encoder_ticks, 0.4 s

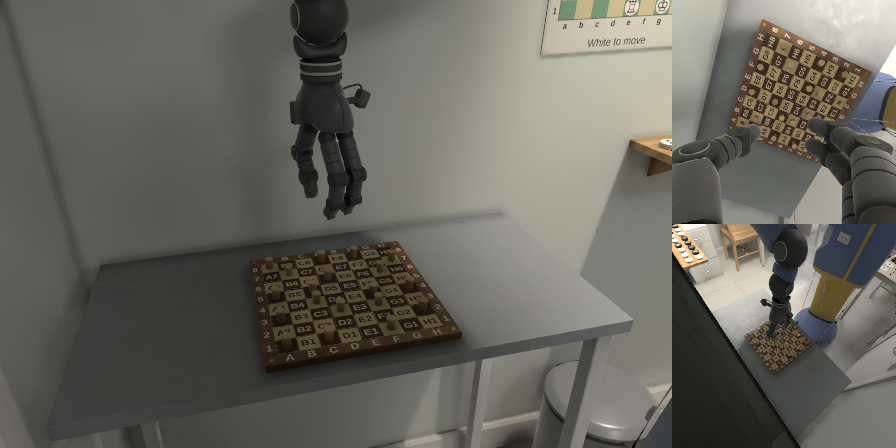R joints 116 28 -116 108 -70 18 -10, 732 -94 188, 0 1 -100, -100 2 0, 59, tips 0 -42 177, 15 40 178, -15 40 178. Torso joints 627. Camera 96 300 514, 75 -49 -45, -56 -83 -2
3373,2362,732,3278,1250,2251,1931,59,0,-42,177,15,40,178,-15,40,178,627

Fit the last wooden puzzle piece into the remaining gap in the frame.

done
